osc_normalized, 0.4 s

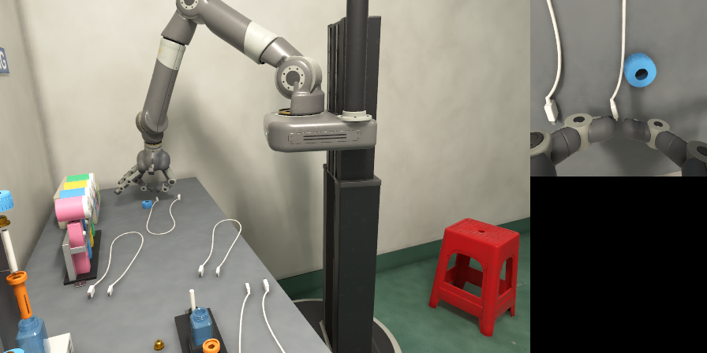R 570 -213 46, 14 -26 -96, 99 7 12, 5, tips 0 -15 158, 30 125 157, 0 13 160, -30 125 157. Base. Camera 234 1105 462, -6 -96 -28, -100 7 -4

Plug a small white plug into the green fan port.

[0.008, -0.006, -0.028, 0.117, 0.012, -0.038, 0.93, 0.000, 0.000, 0.000, 0.000, 0.000, 0.000, 0.000, 0.000, 0.000, 0.000, 0.000, 0.000, 0.000, 0.000, 0.000]
